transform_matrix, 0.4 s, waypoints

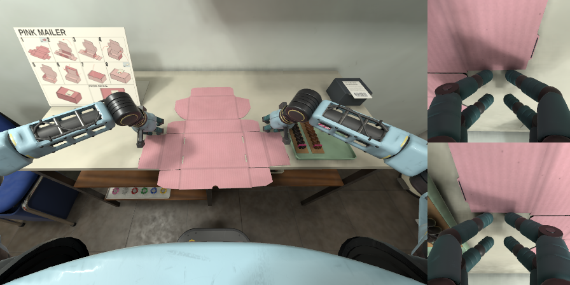R 535 -239 784, 43 1 -90, -2 100 0, 14, tips 18 -15 132, 19 15 131, -19 15 131, -19 -15 131. L 523 240 784, 43 1 -90, -2 100 0, 15, tips 19 16 131, 19 -15 131, -19 -15 131, -19 15 131. Base. Head 0 56. Camera 123 0 1280, 56 0 -83, 0 -100 0
right matrix: -0.901 -0.024 0.433 0.535 -0.023 1.000 0.008 -0.239 -0.433 -0.003 -0.901 0.784; gripper: 0.014; thumb: 0.018 -0.015 0.132; index: 0.019 0.015 0.131; middle: -0.019 0.015 0.131; ring: -0.019 -0.015 0.131
left matrix: -0.902 -0.020 0.432 0.523 -0.019 1.000 0.006 0.240 -0.432 -0.003 -0.902 0.784; gripper: 0.015; thumb: 0.019 0.016 0.131; index: 0.019 -0.015 0.131; middle: -0.019 -0.015 0.131; ring: -0.019 0.015 0.131
base: 0.000 0.000 0.000
head: -0.001 0.980

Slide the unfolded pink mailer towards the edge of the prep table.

right matrix: -0.908 -0.002 0.418 0.517 -0.004 1.000 -0.003 -0.239 -0.418 -0.004 -0.908 0.782; gripper: 0.015; thumb: 0.019 -0.015 0.132; index: 0.019 0.016 0.132
left matrix: -0.906 -0.028 0.422 0.503 -0.027 1.000 0.010 0.240 -0.422 -0.003 -0.907 0.782; thumb: 0.019 0.015 0.131; index: 0.019 -0.016 0.132
base: -0.001 -0.001 0.001
head: 0.006 0.971
